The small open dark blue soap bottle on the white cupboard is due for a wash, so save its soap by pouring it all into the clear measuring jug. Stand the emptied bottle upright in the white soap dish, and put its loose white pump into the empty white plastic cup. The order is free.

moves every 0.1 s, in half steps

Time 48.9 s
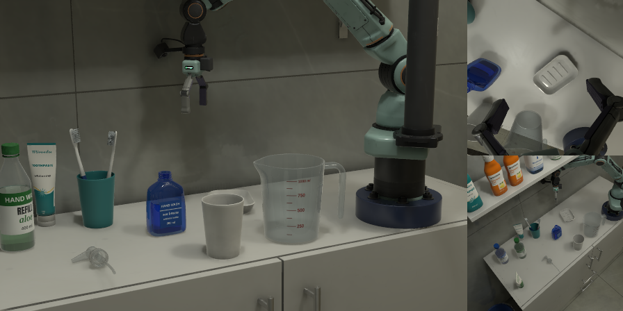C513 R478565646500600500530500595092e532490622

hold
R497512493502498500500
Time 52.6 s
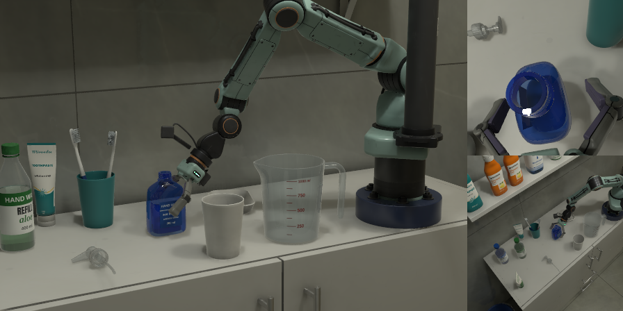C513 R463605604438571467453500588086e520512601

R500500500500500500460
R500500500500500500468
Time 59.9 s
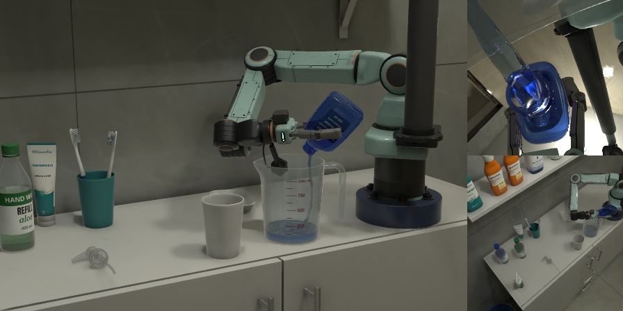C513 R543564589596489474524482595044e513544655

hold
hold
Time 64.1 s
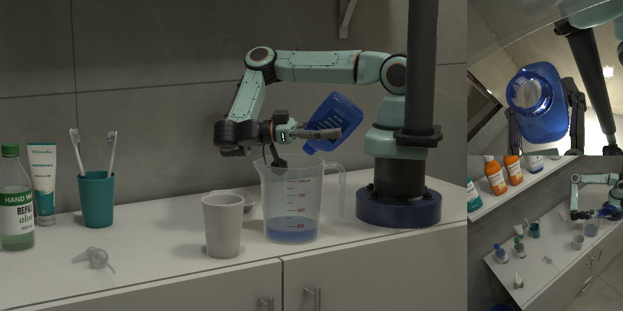C513 R543564589596489474524482595044e513544655

hold
hold
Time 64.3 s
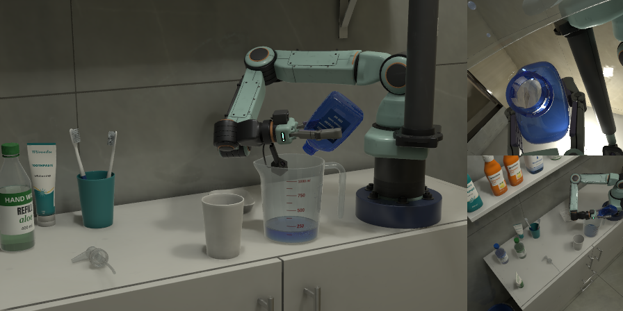C513 R543564589596489474524482595044e513544655

hold
hold
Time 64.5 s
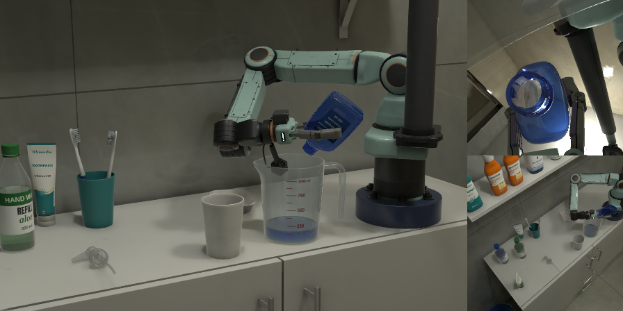C513 R543564589596489474524482595044e513544655

hold
hold
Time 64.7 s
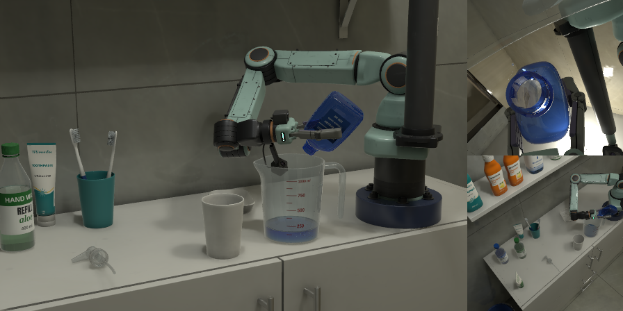C513 R543564589596489474524482595044e513544655

hold
hold
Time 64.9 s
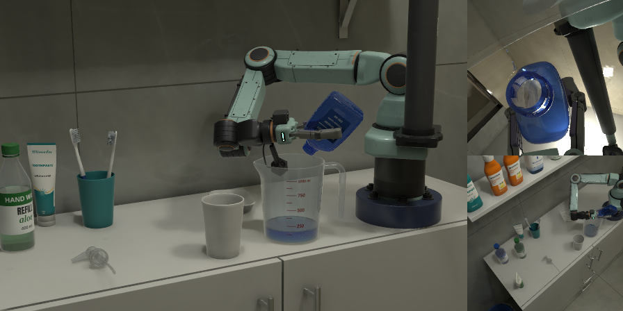C513 R543564589596489474524482595044e513544655

hold
hold
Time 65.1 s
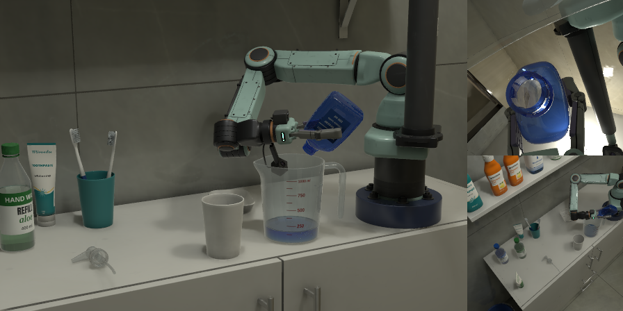C513 R543564589596489474524482595044e513544655

R501504496505496505500
R504508491510492512500
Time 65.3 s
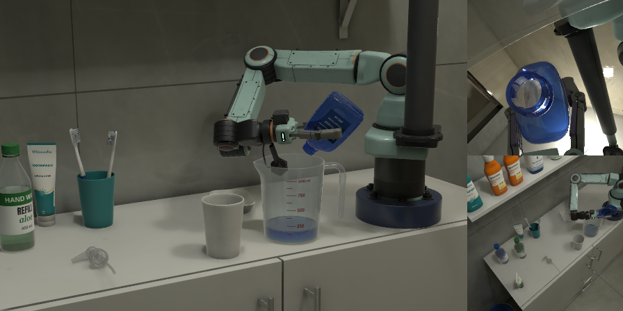C513 R543564589596490475523481595044e512544655

R507514485518488520500
R511518480523484527500
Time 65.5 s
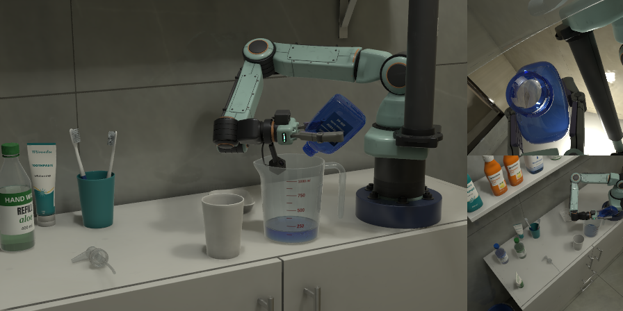C513 R543566588597496478521477595044e511540652

R511520478527482535500
R511520476529482537500
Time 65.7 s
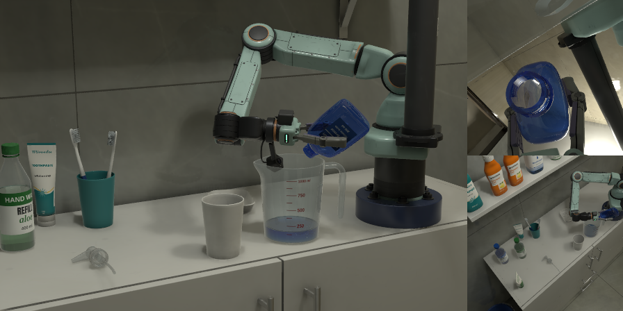C513 R544567586598506483518472594044e511532645

R509520477530482539500
R510520482532484540500
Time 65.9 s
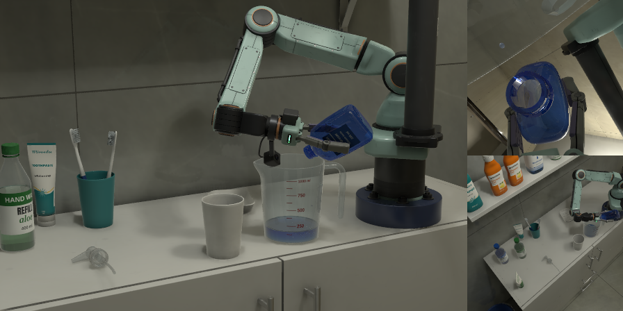C513 R545569584598518489517466592044e511523638

R509518486532484542500
R508516490531488544500
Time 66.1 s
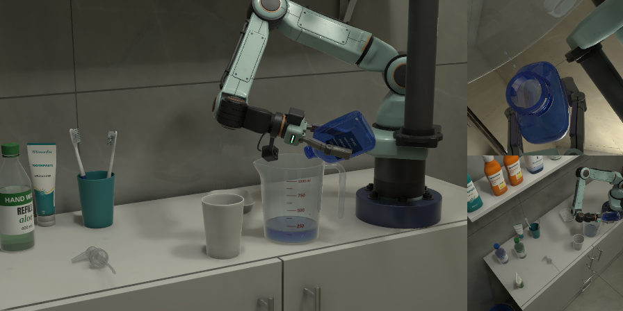C513 R546570583596529495517460590044e514515630

R505510497529490543500
R501506504529494545500
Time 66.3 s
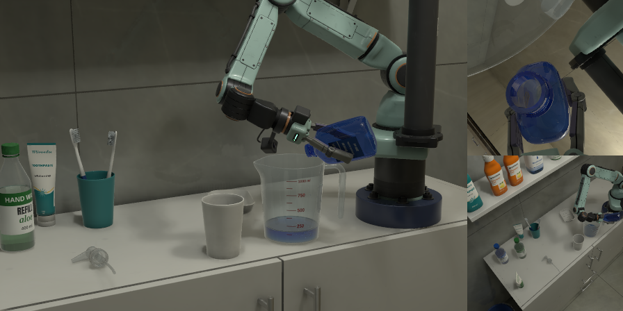C513 R546571583592540500520455587044e518507623

R495500513527498545500
R491496523527502547500
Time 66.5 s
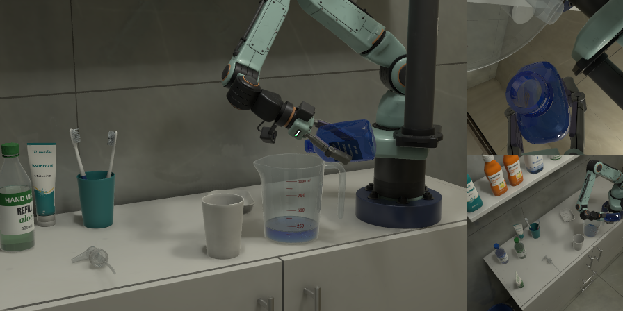C513 R546571584586551504525451583044e524499618

R485490532527506547500
R479486538527510547500
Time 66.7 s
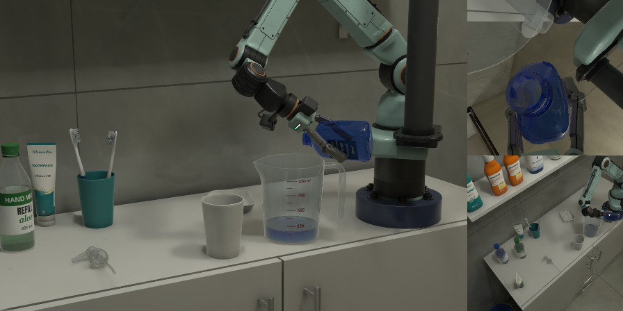C513 R545571586579561507533449579044e531492616

R474482545525514546500
R470480551523516544500
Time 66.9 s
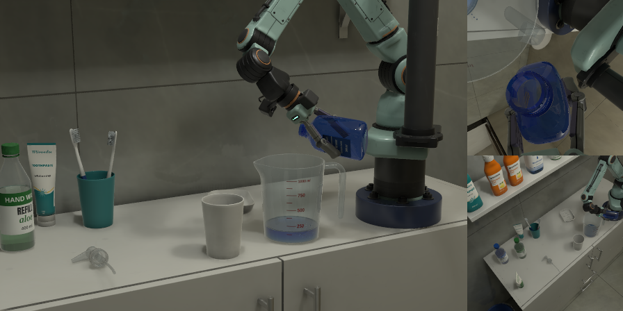C513 R543570590571570508542448574044e538487615

R465478556523518544500
R460478559523520544500
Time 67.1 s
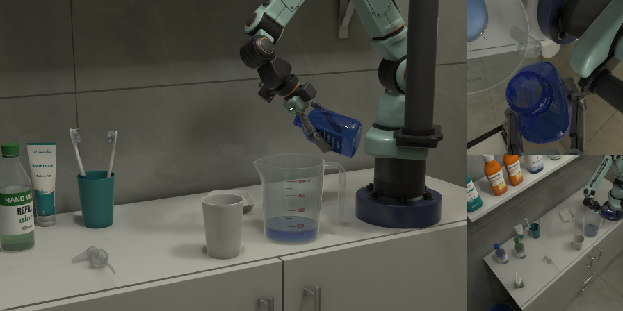C513 R541568593565575509550449570044e545482615

R455478564523520544500
R451478565524522542500
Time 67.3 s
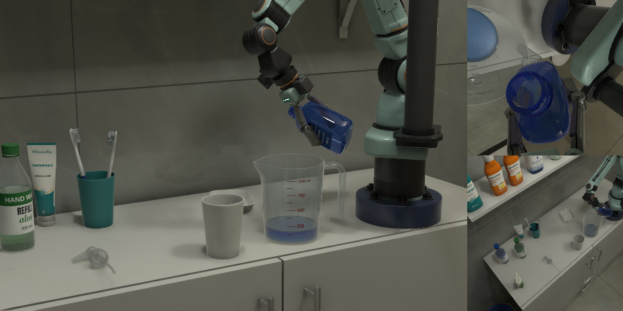C513 R537566599554583511562452562044e552479616

R446480568526522542500
R444484570526524540500
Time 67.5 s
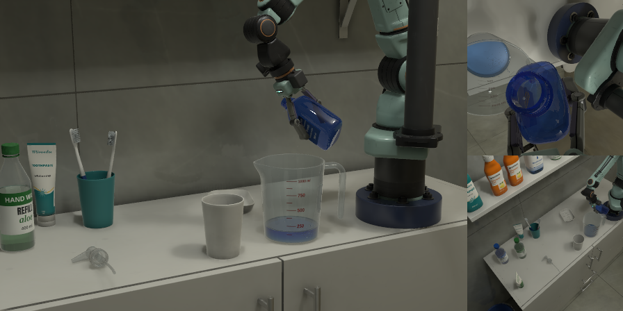C513 R533565605545588514570455555044e556477618

R441492571528522541500
R439500571528522541500
